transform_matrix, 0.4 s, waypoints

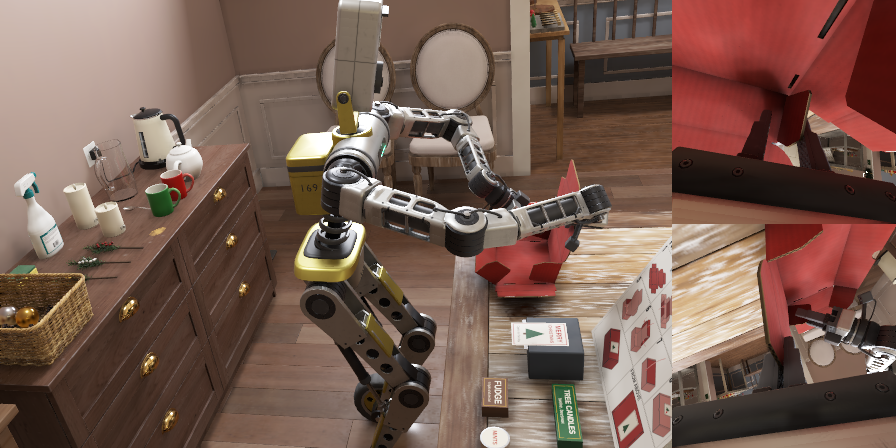R 562 -49 171, -12 74 -67, -98 1 19, 3. L 500 144 56, 71 7 -70, -9 100 1, 30. Base. Camera 396 -1500 996, -25 85 -47, 97 20 -15
right matrix: -0.142 -0.982 -0.124 0.562 -0.678 0.005 0.735 -0.049 -0.721 0.189 -0.667 0.171; gripper: 0.003
left matrix: -0.696 -0.094 0.712 0.500 -0.058 0.996 0.074 0.144 -0.716 0.010 -0.699 0.056; gripper: 0.030
base: 0.000 0.000 0.000

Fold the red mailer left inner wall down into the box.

right matrix: -0.118 -0.988 -0.103 0.565 -0.678 0.004 0.735 -0.049 -0.726 0.156 -0.670 0.171; gripper: 0.000
left matrix: -0.732 -0.245 0.636 0.446 -0.249 0.965 0.085 0.160 -0.634 -0.096 -0.767 0.101; gripper: 0.068
